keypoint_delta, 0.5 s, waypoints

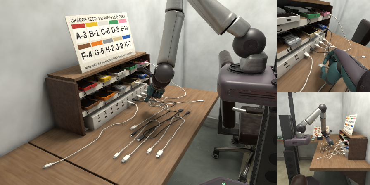R 18 409 916, -43 89 13, 29 0 96, 2, tips 17 34 107, 19 57 108, 7 45 64, -10 42 57, -22 42 52. Base. Camera 479, -2 37 93, 100 5 0

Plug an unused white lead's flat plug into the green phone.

R487567496502501503498501495t501509495i502491495m500500499r500501499l500500499
